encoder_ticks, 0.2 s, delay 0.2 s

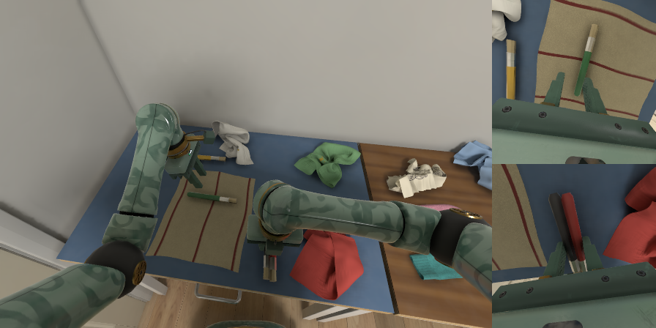R joints 50 24 -80 115 88 -120 130, 319 -59 820, 0 0 -100, -8 -100 0, 29. L joints 34 -3 -7 85 79 -149 -23, 496 131 851, -5 -27 -96, -99 14 1, 32. Torso joints 346. Base. Head 0 52. Camera 138 0 1376, 62 0 -79, 0 -100 0
2616,2322,1135,3355,3047,684,3522,29,2439,2015,1974,3018,2946,355,1786,32,346,0,0,2048,2049,2639

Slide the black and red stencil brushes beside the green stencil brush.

2668,2331,1154,3394,3142,631,3503,26,2527,2043,1967,2945,2986,355,1805,32,346,0,0,2048,2049,2640
